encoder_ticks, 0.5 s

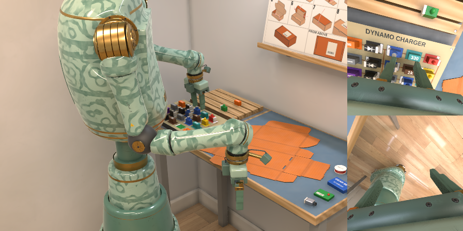R joints 6 -2 14 100 130 130 119, 361 -308 58, 0 0 -100, 0 -100 0, 110. L joints -19 45 -7 115 63 -96 90, 262 376 52, 7 5 -100, 61 -80 1, 41. Torso joints 478. Base. Camera 248 -1554 927, -5 90 -43, 100 2 -7
2116,2029,2203,3188,3529,3531,3398,110,1829,2556,1966,3359,2760,951,3068,41,478,0,0,2048

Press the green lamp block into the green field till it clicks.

2115,2029,2203,3190,3530,3531,3398,110,2073,2531,1911,3119,2813,937,2949,41,478,0,0,2048
